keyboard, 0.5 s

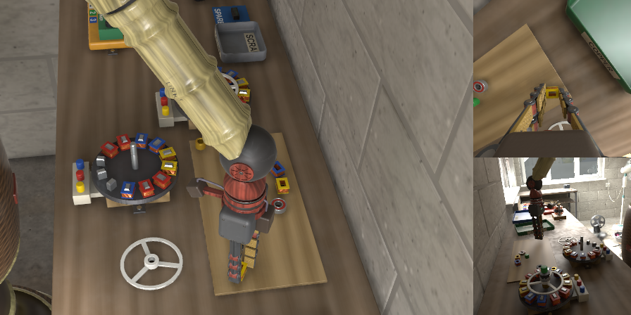R 42 945 659, 0 100 1, -34 0 -94, 27. Camera 984, 3 72 70, 100 -4 0

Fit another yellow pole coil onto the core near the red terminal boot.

> a52 r65 w43 q18 x6
